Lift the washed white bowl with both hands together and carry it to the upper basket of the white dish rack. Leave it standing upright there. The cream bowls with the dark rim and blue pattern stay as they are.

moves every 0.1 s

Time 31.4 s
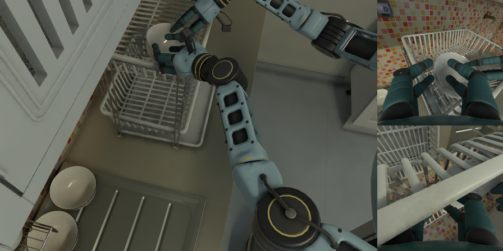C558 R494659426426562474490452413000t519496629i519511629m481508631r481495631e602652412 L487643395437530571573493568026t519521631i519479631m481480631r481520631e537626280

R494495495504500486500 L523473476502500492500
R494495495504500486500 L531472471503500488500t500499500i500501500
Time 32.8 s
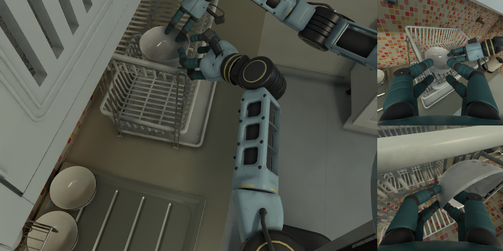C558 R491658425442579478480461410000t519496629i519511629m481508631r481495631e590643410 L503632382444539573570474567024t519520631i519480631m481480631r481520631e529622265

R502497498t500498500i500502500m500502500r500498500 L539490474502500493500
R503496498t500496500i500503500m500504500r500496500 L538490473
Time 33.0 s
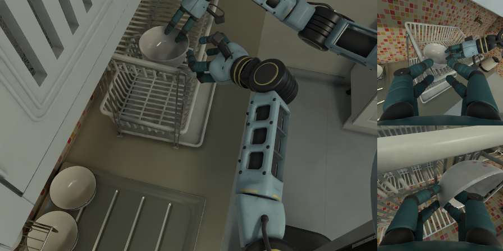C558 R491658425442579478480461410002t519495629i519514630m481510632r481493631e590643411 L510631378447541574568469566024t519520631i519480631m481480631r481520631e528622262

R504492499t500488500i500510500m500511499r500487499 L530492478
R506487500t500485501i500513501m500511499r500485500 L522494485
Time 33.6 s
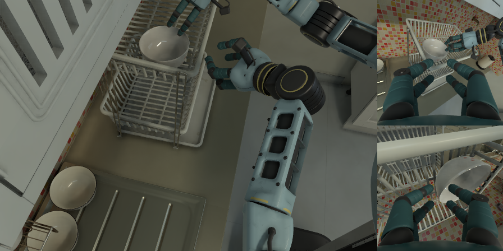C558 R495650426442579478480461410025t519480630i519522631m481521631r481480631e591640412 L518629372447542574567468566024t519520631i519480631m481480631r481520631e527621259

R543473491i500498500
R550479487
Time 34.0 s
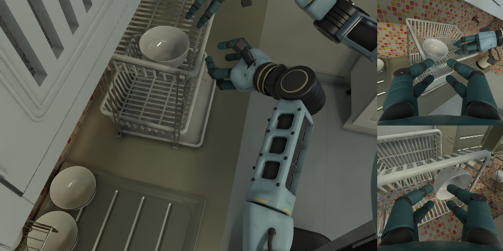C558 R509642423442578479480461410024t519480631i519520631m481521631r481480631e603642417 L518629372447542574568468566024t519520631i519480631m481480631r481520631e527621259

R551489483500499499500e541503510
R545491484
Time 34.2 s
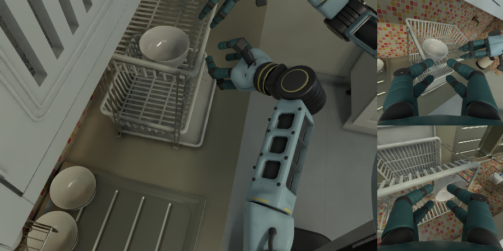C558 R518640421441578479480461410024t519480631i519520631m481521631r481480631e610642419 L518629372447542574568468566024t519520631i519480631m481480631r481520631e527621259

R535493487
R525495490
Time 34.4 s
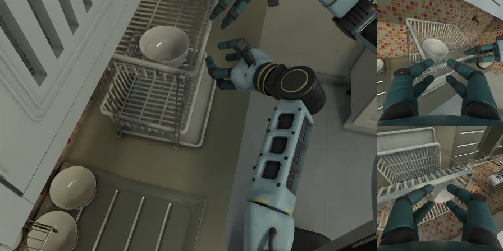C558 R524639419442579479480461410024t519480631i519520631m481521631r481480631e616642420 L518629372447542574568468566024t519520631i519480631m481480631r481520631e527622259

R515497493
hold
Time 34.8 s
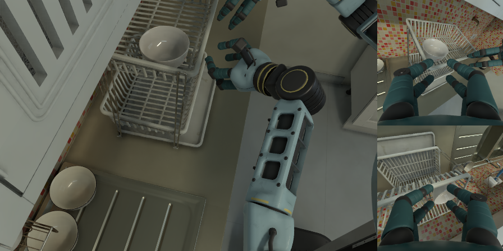C558 R527639417442579479480461410024t519480631i519520631m481521631r481480631e619642421 L518629372447542574568468566024t519520631i519480631m481480631r481520631e527622259

hold
hold
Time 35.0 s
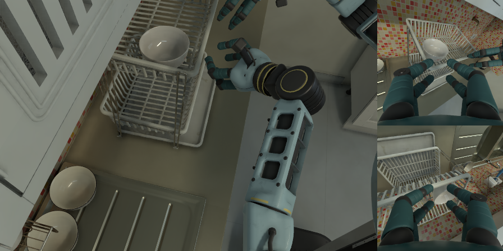C558 R527639417443579478480461410024t519480631i519520631m481521631r481480631e619642421 L518629372447542574567468566024t519520631i519480631m481480631r481520631e527622259

hold
hold
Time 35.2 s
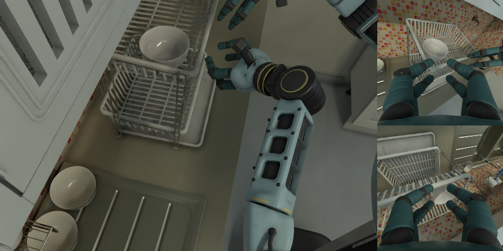C558 R527639417443579478480461410024t519480631i519520631m481521631r481480631e619642421 L518629372447542574567468566024t519520631i519480631m481480631r481520631e527622259

hold
hold
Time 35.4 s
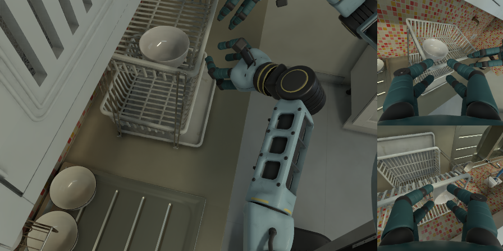C558 R527639417443579478480461410024t519480631i519520631m481521631r481480631e619642421 L518629372447542574568468566024t519520631i519480631m481480631r481520631e527622259

done
